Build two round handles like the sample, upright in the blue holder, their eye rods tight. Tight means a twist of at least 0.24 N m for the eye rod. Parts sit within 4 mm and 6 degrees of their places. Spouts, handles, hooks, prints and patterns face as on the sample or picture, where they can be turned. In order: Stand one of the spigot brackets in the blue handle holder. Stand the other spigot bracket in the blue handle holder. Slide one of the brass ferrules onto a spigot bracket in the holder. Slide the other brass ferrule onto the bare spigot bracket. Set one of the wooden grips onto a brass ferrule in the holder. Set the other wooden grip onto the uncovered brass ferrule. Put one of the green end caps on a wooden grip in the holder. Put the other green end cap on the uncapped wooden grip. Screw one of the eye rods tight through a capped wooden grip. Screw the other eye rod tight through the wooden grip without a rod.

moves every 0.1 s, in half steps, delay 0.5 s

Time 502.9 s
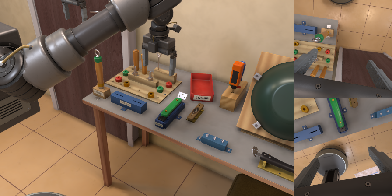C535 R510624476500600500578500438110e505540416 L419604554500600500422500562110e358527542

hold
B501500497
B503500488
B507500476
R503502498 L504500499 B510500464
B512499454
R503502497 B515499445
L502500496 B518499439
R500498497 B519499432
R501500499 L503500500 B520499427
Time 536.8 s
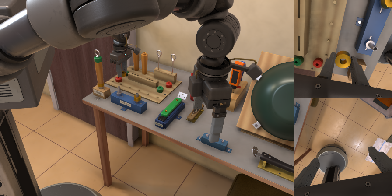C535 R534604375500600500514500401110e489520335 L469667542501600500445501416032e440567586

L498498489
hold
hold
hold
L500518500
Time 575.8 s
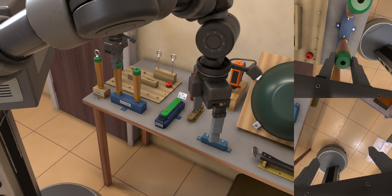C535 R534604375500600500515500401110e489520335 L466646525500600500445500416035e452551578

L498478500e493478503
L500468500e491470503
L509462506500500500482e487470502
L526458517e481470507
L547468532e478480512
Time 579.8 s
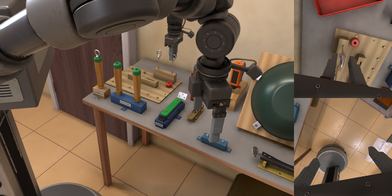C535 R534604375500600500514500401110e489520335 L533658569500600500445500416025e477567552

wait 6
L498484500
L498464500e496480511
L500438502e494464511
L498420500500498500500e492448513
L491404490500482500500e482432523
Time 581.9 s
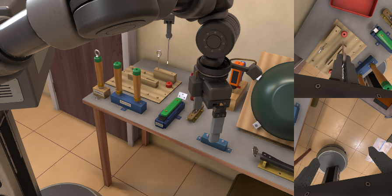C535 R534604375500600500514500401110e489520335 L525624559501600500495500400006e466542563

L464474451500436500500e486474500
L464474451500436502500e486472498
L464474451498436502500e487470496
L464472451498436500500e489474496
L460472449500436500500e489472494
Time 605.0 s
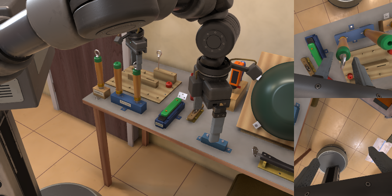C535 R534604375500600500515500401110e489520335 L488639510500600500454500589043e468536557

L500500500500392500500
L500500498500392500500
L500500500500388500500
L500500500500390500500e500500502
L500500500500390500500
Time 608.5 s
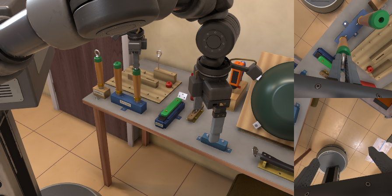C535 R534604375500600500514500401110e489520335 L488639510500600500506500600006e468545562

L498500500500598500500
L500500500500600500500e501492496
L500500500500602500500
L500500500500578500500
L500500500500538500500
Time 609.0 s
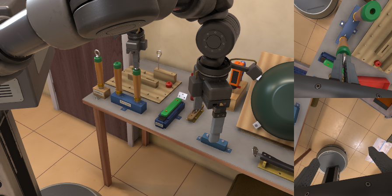C535 R534604375500600500515500401110e489520335 L488639510500600500536500593006e468545562

hold
hold
L498500500500546500500
L498500500500592500500e501492496
L500500500500610500500
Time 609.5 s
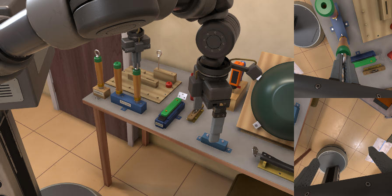C535 R534604375500600500515500401110e489520335 L488639510500600500592500538006e468543561

L500500500500610500500
L500500500500612498500e501494494
L500500500500610498500
L500500500500610500500
L502500500500604500500e500492498
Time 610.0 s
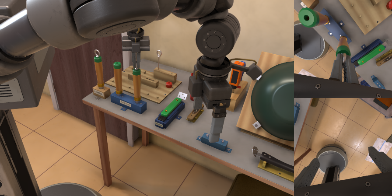C535 R534604375500600500514500401110e489520335 L488639510500600500600500494006e468543561

L500500500500566498500
L500500500
L500500500500504498500
hold
L502500500500508500500
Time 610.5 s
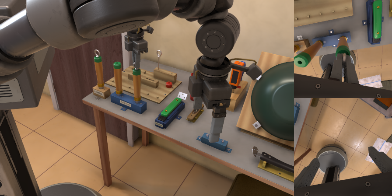C535 R534604375500600500514500401110e489519335 L488639510499600500538500407006e468541560

L502500500500546500500
L500500500500586498500
L500500500500606498500e498492500
L500500500498610498500
L502500500498612500500
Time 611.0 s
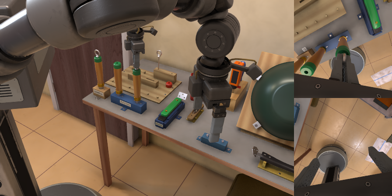C535 R534604375500600500515500401110e489519335 L488639510500600500526500403006e468541560

L502500500500610500500e501490496
L500500498500612498500
L500500498498604498500
L500500500498564500500
L500500500498522500500
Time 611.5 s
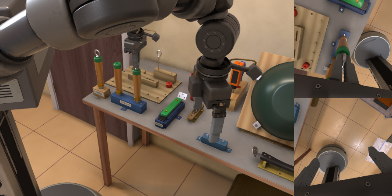C535 R534604375500600500514500401110e489520335 L488639510500600500447500415006e468540559

hold
hold
hold
hold
L500500498498538500500
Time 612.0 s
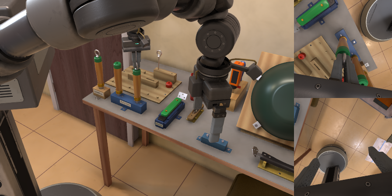C535 R534604375500600500515500401110e489520335 L488639510500600500402500480006e468538559

L500500498498574500500e498492500
L500500498500586500500
L500500498500588500500
L500500500498586500500
L500500502498586500500e495494503
L500500500498588500500
L500500500500582500500
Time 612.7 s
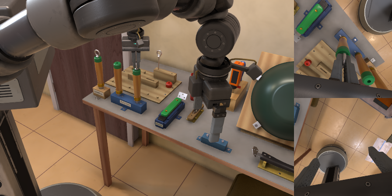C535 R534604375500600500515500401110e489520335 L488639510500600500400500506006e468538558

L500500498500550500500
L500500500500520500500
hold
hold
L498500500500498500537
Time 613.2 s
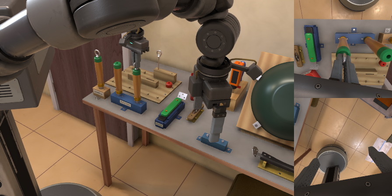C535 R534604375500600500515500401110e489520335 L488639510501600500437500577006e468536558

hold
hold
hold
hold
hold
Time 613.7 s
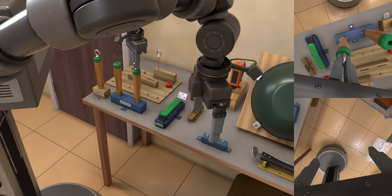C535 R534604375500600500514500401110e489520335 L488639510500600500456500590006e468536557

L500500500500494500500
L500498500500456500500
L500498500500414500500e500500502
L500500500498394500500
L500500500498390500500
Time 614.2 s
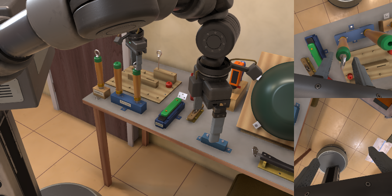C535 R534604375500600500514500401110e489520335 L488639510500600500455500589043e468536557

L500500500500390500500e500504502
L500500500500390500500
L500500500500390500500
L500500500500390500500e499502504
L500500500500390500500
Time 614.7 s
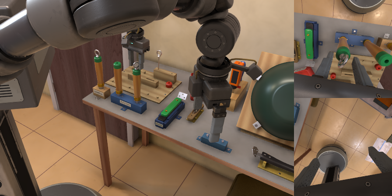C535 R534604375500600500515500401110e489520335 L488639510500600500411500545043e468538559

L500500500500390500500
L500500500500390500500
L500500500500390500500e500502500
L500500500500388500500
L498498500500390500500
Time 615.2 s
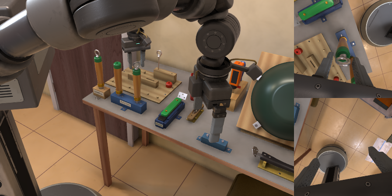C535 R534604375500600500515500401110e489520335 L488639510500600500415500448043e468539559

L498498500500392500500
L500500500500390500500e502506498
L500502500500388500500
L500500500500390500500
L500500500500390500500e500502500
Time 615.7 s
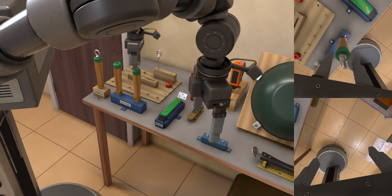C535 R534604375500600500514500401110e489520335 L488639510500600500502500400043e468541560

L500500500500390500500
L500500500500392500500
L500500500500390500500e500504502
L498500500500390500500
L498500500500390500500
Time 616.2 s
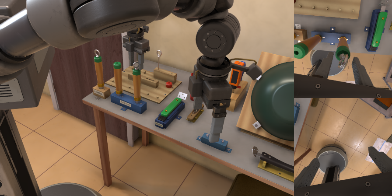C535 R534604375500600500515500401110e489520335 L488639510500600500581500441043e468542561

L500500500500390500500e499502504
L500500500500390500500
L500498500500390500500
L500500500500398500500
L500500500500434500500
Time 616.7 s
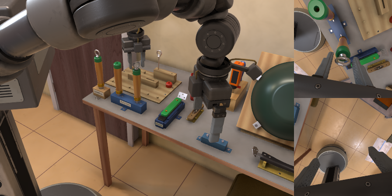C535 R534604375500600500514500401110e489520335 L488639510500600500592500539043e468543561

hold
hold
L498500500500500500460
L498500500500500500460
L500500500498500500460
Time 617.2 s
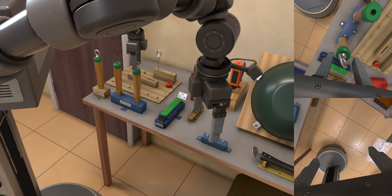C535 R534604375500600500515500401110e489520335 L488639510500600500517500599043e468545561

hold
L500500500500500500471
hold
hold
hold
L500500500500508500500
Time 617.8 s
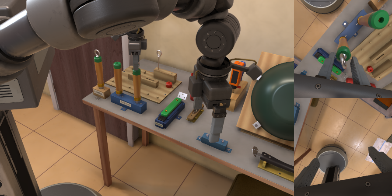C535 R534604375500600500515500401110e489520335 L488639510500600500506500600021e467546562

L500500500500542500500e500490498
L500500500500580500500
L498500500500598500500
L500500500500600500500
L500500500500600500500e501490496
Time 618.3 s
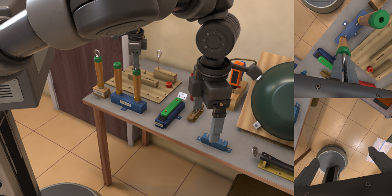C535 R534604375500600500514500401110e489520335 L488639510500600500507500600006e468546562

L500500500500594500500
L500500500500560500500
L500500500500522500500
hold
hold
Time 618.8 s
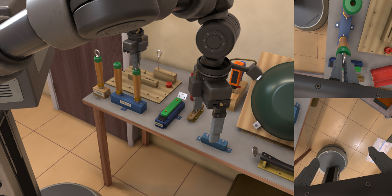C535 R534604375500600500514500401110e489519335 L488639510500600500574500567006e468544561

L500500500500544500500
L500500500500592500500
L500500500500608498500e501492492
L500500500500612498500
L500500500500612498500
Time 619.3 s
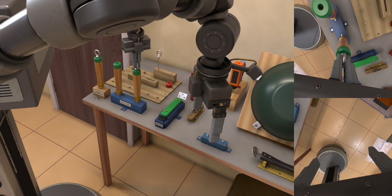C535 R534604375500600500515500401110e489519335 L488639510500600500593500536006e468543561

L500500500500610498500
L500500500500612500500e501490494
L500500500500604500500
L500500500500566498500
L500500500500522498500
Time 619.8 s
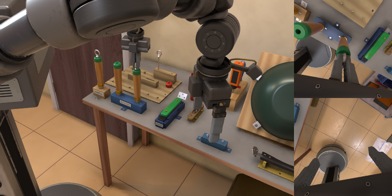C535 R534604375500600500514500401110e489520335 L488639510500600500593500463006e468542561

hold
hold
L502500500500546500500
L502500500500592500500
L500500500500610498500e501490496
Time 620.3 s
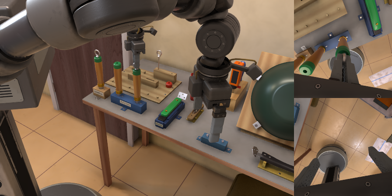C535 R534604375500600500515500401110e489520335 L488639510500600500528500404006e468541560

L500500500500612498500
L500500500500612498500
L500500500500612500500e498490500
L502500500500612500500
L500500500500604500500
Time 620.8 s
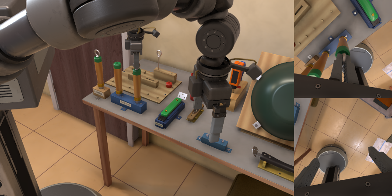C535 R534604375500600500515500401110e489520335 L488639510499600500495500400006e468541560

L500500500498564500500
hold
L500500498500504500500
hold
hold
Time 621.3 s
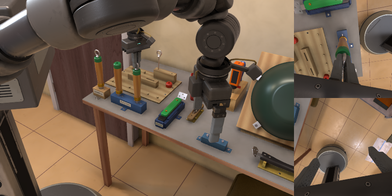C535 R534604375500600500514500401110e489520335 L488639510500600500407500462006e468539558

L500500500498536500500
L500500500498572500500e498492500
L500500500498586500500
L500500500500586500500
L500500500500586500500
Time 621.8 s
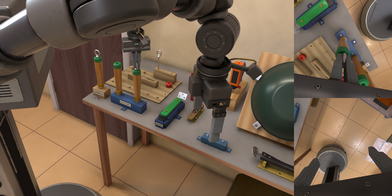C535 R534604375500600500515500401110e489520335 L488639510500600501402500481006e468538558

L500500500500586500500
L500500500500588500500e498490500
L498500500500582500500
L498500500500550500500
L500500500500520500500
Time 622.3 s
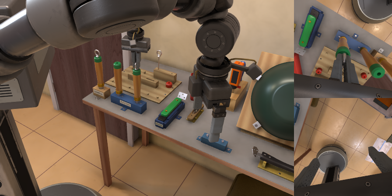C535 R534604375500600500515500401110e489520335 L488639510500600500411500545006e468537558

hold
hold
L500500500500500500537
hold
hold
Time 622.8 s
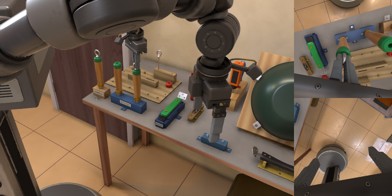C535 R534604375500600500514500401110e489520335 L488639510501600500454500589006e468536557

hold
hold
hold
L498500500500492500500
L498500500500454500500
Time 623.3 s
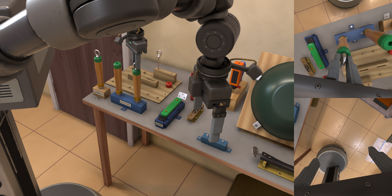C535 R534604375500600500514500401110e489520335 L488639510500600500455500589028e468536557

L500500500500414500500e499500504
L500500500500394500500
L500498500500390500500
L500500500500388500500
L500500500500388500500e499504504
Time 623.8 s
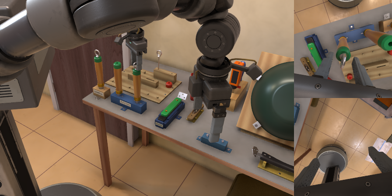C535 R534604375500600500515500401110e489520335 L488639510500600500453500588043e468536557

L500500500500390500500
L500498500500392498500
L500500500500390498500e499504504
L500500500500390500500
L500500500500390500500
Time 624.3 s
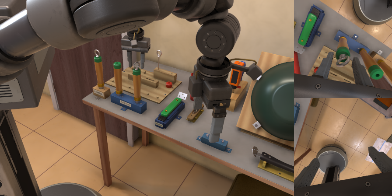C535 R534604375500600500515500401110e489520335 L488639510500600500400500505043e468538558

L498500500500390500500e500506502
L500500500500390500500
L500500500500392500500
L500500500500390500500e500504502
L498500500500388500500
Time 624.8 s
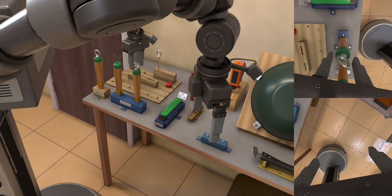C535 R534604375500600500515500401110e489519335 L488639510500600500436500423043e468539559

L500500500500388500500
L500500500500390500500e500504502
L500500500500390500500
L500498500500392500500
L500500500500390500500e500504502
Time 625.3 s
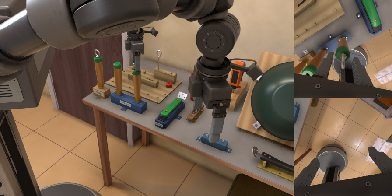C535 R534604375500600500514500401110e489520335 L488639510500600500542500409043e468542560

L500500500500390500500
L498500500500390500500
L498500500500392500500e500504500
L500500500500390500500
L500498498500390500500
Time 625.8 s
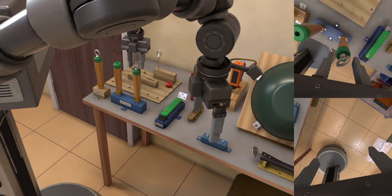C535 R534604375500600500515500401110e489520335 L488639510500600500599500489043e468543561

L500500500500390500500
L500500500500398500500e500500502
L500500500500436500500
L498500500500476500500
hold
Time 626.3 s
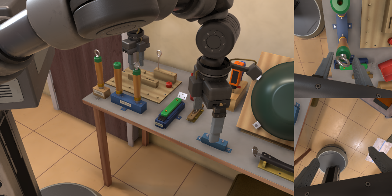C535 R534604375500600500514500401110e489520335 L488639510500600500561500579043e468545561

L500500500500500500460
L500500500500500500460
L500500500500500500460
hold
L500498500500502500473
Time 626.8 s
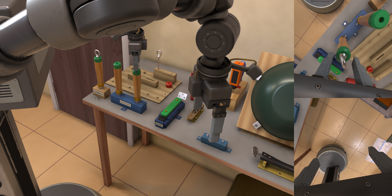C535 R534604375500600500515500401110e489520335 L488639510500600500505500600043e468545561

hold
L500500500500500500500
hold
L500500500500508500500
L500500500500542500500
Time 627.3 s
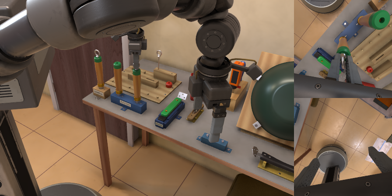C535 R534604375500600500515500401110e489520335 L488639510500600500505500600006e468545561

L498500500500580500500
L498500500500598500500e500492498
L500500500500602500500
L500500500500604500500
L500500500500596500500
L500500500500562500500
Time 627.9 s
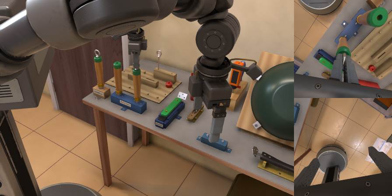C535 R534604375500600500515500401110e489520335 L488639510500600500518500598006e468545561

L500500500500524500500
hold
hold
L500500500500534500500e501490496
L500500500500564500500
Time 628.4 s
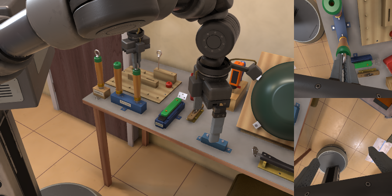C535 R534604375500600500515500401110e489520335 L488639510500600500591500542006e468544561

L500500500500576500500
L500500500500572500500
L500500500500548500500
hold
hold
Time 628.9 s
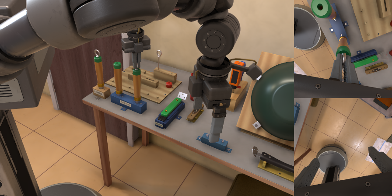C535 R534604375500600500515500401110e489519335 L488639510500600500597500523006e468543561

hold
L498500500500506498518
hold
hold
hold
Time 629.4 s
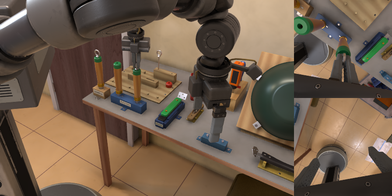C535 R534604375500600500515500401110e489519335 L488639510500600500599500485006e468543561

L500492500
L500478500
L500464500
L500450500
L503446509500498502500e481458505
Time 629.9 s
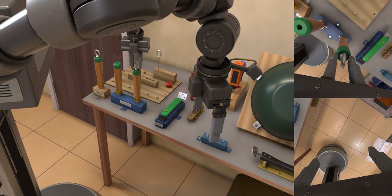C535 R534604375500600500514500401110e489520335 L488639510501600500598499482024e468543561

L510454526500492502500
L518474550500484500503
L530498576500474500500
L535516591500464500500
L534528595500456500500
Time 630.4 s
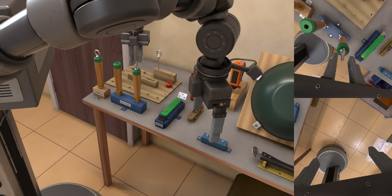C535 R534604375500600500514500401110e489519335 L489629511500600500598500483024e465536562

L535532593500452500500
L535530591502450500500e482524523
L535532591502448498500e487520516
L535532589500448498500
L535532591500448500500
